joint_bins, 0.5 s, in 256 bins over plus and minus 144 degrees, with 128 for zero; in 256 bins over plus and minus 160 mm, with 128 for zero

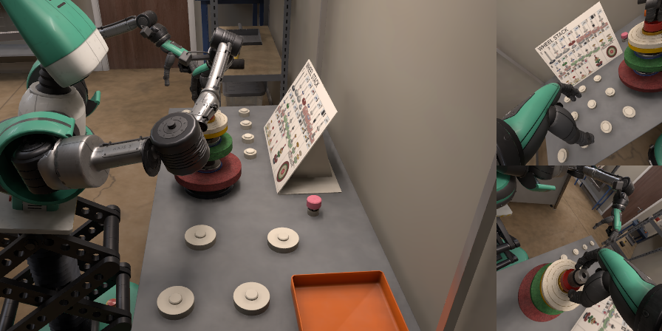R joints 115 23 -77 88 124 -79 -40, 444 59 1048, 1 -1 -100, -33 94 -1, 45, tips 15 17 124, 24 77 125, 6 76 125, -10 40 65, -22 39 60. L joints 110 106 -75 125 106 -71 9, 408 353 999, -4 -16 -99, -97 26 0, 80, tips 15 1 124, 24 -94 125, 6 -95 125, -10 -40 66, -22 -39 59. Torso joints 167. Base. Camera 299 -1087 1574, 19 82 -53, 97 -22 0

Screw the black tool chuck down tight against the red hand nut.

127 114 129 108 133 104 94 81 128 132 128 127 125 128 128 125 128 128 128 128 128 128 128 128 128 128 128 128 128 128 213 128 128 128 128 128 128 128 128 128 128 128 128 128 128 128 128 128 128 128
